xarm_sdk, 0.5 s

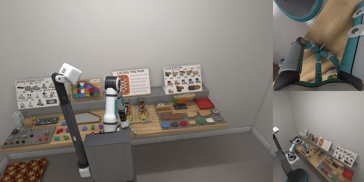R 393 -85 -1, 0 0 -100, 97 -25 -1, 8, tips 0 -12 132, 113 -37 129, 7 10 132, -8 10 132, -113 -37 129. Base. Camera -838 -131 1203, 85 -6 -53, -10 -99 -5
arm.set_servo_cartesian([393.2, -85.1, -0.9, -179.7, -0.1, 75.3])
arm.set_gripper_position(46)
arm.move_thumb(0.0, -12.1, 132.4)
arm.move_index(113.2, -36.6, 128.8)
arm.move_middle(7.1, 9.6, 132.3)
arm.move_ring(-7.6, 10.2, 132.3)
arm.move_little(-113.2, -37.0, 128.7)
base.move(0.0, 0.0, 0.0)

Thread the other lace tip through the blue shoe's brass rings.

arm.set_servo_cartesian([392.4, -84.9, -2.8, -179.5, -0.1, 75.3])
arm.set_gripper_position(3)
arm.move_thumb(0.0, -10.0, 132.7)
arm.move_index(113.5, -37.2, 128.4)
arm.move_middle(6.3, 8.4, 132.8)
arm.move_ring(-2.5, 3.3, 134.0)
arm.move_little(-112.7, -36.7, 129.3)
base.move(0.0, 0.1, 0.0)
